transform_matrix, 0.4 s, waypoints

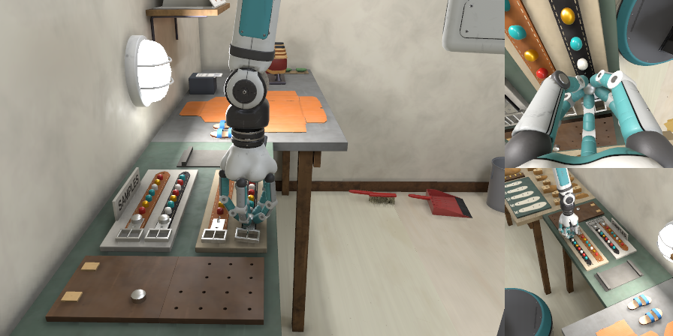R 463 156 25, 0 0 -100, -73 68 0, 16, tips 0 -15 146, 15 -5 146, 10 13 145, -9 13 146, -14 -4 146. Base. Camera 134 798 437, 41 -82 -40, -90 -44 -1
matrix: -0.684 -0.730 -0.003 0.463 -0.730 0.684 0.000 0.156 0.002 0.002 -1.000 0.025; gripper: 0.016; thumb: 0.000 -0.015 0.146; index: 0.015 -0.005 0.146; middle: 0.010 0.013 0.145; ring: -0.009 0.013 0.146; little: -0.014 -0.004 0.146
base: 0.000 0.000 0.000

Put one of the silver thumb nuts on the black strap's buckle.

matrix: -0.999 0.040 0.002 0.464 0.040 0.999 0.001 0.156 -0.002 0.001 -1.000 0.024; gripper: 0.001; thumb: 0.000 0.000 0.137; index: -0.006 0.003 0.131; middle: -0.004 -0.003 0.132; ring: 0.004 -0.004 0.133; little: 0.006 0.003 0.132
